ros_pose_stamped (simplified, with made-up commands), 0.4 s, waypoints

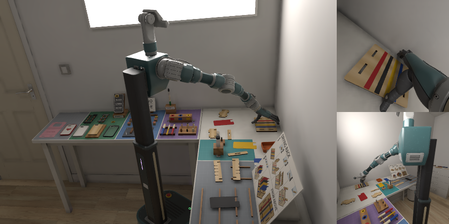R 650 -408 14, 0 -2 -100, 58 -82 2, 96, tips 15 -36 107, 21 129 107, 4 129 109, -13 130 106, -31 124 84. Base. Camera -1025 -1275 1115, 60 66 -46, 70 -71 -11
pose: {position: {x: 0.6499, y: -0.4079, z: 0.0140}, orientation: {x: 0.953, y: 0.303, z: -0.002, w: 0.012}}
gripper: {position: 0.0960}
thumb: {thumb_x: 0.0149, thumb_y: -0.0356, thumb_z: 0.1070}
index: {index_x: 0.0210, index_y: 0.1291, index_z: 0.1075}
middle: {middle_x: 0.0038, middle_y: 0.1291, middle_z: 0.1088}
ring: {ring_x: -0.0126, ring_y: 0.1301, ring_z: 0.1055}
little: {little_x: -0.0306, little_y: 0.1240, little_z: 0.0844}
base: {forward: 0.0000, left: 0.0000, turn_left: 0.000}

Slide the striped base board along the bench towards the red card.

pose: {position: {x: 0.6506, y: -0.4085, z: 0.0046}, orientation: {x: 0.953, y: 0.303, z: -0.002, w: 0.011}}
thumb: {thumb_x: 0.0152, thumb_y: -0.0360, thumb_z: 0.1064}
index: {index_x: 0.0210, index_y: 0.1294, index_z: 0.1080}
middle: {middle_x: 0.0038, middle_y: 0.1291, middle_z: 0.1089}
ring: {ring_x: -0.0127, ring_y: 0.1300, ring_z: 0.1056}
little: {little_x: -0.0306, little_y: 0.1246, little_z: 0.0839}
base: {forward: 0.0001, left: 0.0001, turn_left: 0.000}
